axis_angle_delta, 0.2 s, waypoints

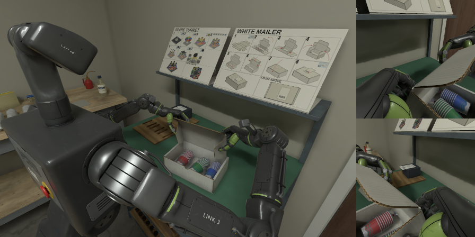R 463 -264 1055, -20 61 -77, 85 50 17, 44, tips 16 18 124, 21 77 125, 4 76 125, -12 76 122, -28 78 109. L 462 -69 1054, -20 -62 -76, -85 50 -18, 45, tips 16 -16 124, 21 -77 125, 4 -76 125, -13 -77 121, -27 -78 109. Base. Camera -118 -460 1501, 72 51 -48, 57 -82 -1

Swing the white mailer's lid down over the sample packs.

right position: -1.6 -0.2 -1.9; rotation: 0.02 -1.00 0.01 6.0; gripper: 4.0; thumb: 0.0 0.2 0.0; index: 0.0 -0.2 0.0; middle: 0.0 0.1 0.0; ring: 0.0 0.0 0.0; little: 0.0 0.0 0.0
left position: -1.6 0.2 -2.0; rotation: -0.01 -1.00 0.00 6.2; gripper: 2.8; thumb: -0.1 -0.7 0.0; index: 0.0 0.6 0.0; middle: 0.0 0.2 0.0; ring: 0.0 0.6 0.0; little: 0.0 0.6 0.0
base: 0.0 0.0 0.0
